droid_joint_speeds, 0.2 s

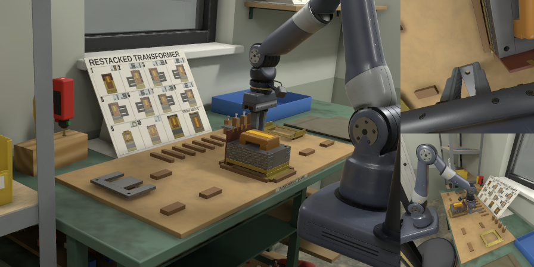R joints 13 28 99 1 53 -13, 446 -84 959, 0 1 -100, 0 100 1, 21. Torso joints 517. Base. Camera -356 1169 1375, 60 -75 -28, -77 -64 6

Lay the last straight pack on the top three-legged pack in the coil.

[0.14, -0.59, 0.67, 0.00, -0.08, -0.14, 1.00, 0.000, 0.000, 0.000, 0.00]
